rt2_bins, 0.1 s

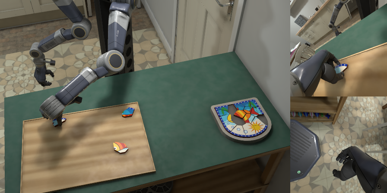R 171 -295 544, -56 0 -83, 83 0 -56, 32, tips 15 23 124, 21 70 125, 4 70 125, -12 70 122, -28 73 109. L 558 147 843, 0 0 -100, 55 84 0, 14, tips 15 -27 124, 15 -68 125, 7 -43 71, -10 -40 63, -21 -39 57. Base. Camera 1174 929 1984, -59 -34 -74, -49 87 -2

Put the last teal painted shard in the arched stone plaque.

0 128 128 128 128 128 128 171 128 128 128 128 128 128 128 128 128 128 128 128 128 128 128 128 128 130 128 128 128 254 128 128 128 128 128 128 128 128 128 128 128 128 128 128 127 128 128 128
